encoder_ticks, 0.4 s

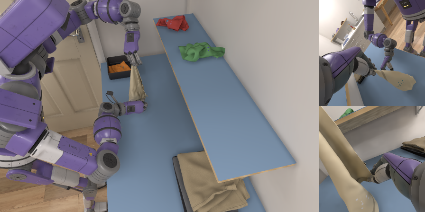R joints 68 20 -92 107 -23 -71 149, 471 116 882, 43 71 -55, 89 -45 11, 0, tips 15 39 126, 22 51 126, 3 50 127, -13 47 121. L joints 119 54 -83 98 126 -78 -70, 464 147 1111, 16 -7 -98, 36 93 0, 0, tips 14 -42 126, 23 -50 126, 4 -51 127, -13 -47 122. Torso joints 453. Base. Camera 416 -625 1700, 13 64 -76, 97 -23 -3
2827,2273,997,3269,1782,1238,3743,0,15,39,126,22,51,126,3,50,127,-13,47,121,3407,2666,1108,3164,3480,1160,1253,0,14,-42,126,23,-50,126,4,-51,127,-13,-47,122,453,0,0,2048

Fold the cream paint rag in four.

2827,2273,998,3269,1782,1238,3743,0,17,59,119,20,41,122,4,43,123,-13,47,121,3407,2666,1108,3164,3480,1160,1253,0,16,-62,118,20,-40,121,4,-43,123,-13,-47,122,453,0,0,2048
